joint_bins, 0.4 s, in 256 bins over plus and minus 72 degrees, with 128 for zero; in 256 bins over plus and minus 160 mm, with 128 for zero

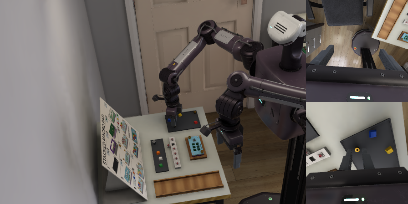R joints 74 80 -101 100 -64 -7 -40, 380 -434 39, 0 0 -100, -53 -84 0, 24. L joints 161 35 -130 112 -80 52 151, 403 192 442, 0 0 -100, 0 -100 0, 110. Torso joints 775. Base. Camera 877 1077 1532, -20 -74 -65, -94 33 -9

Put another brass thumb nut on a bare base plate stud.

127 127 128 127 129 128 128 55 128 128 128 128 128 128 128 255 128 128 128 128
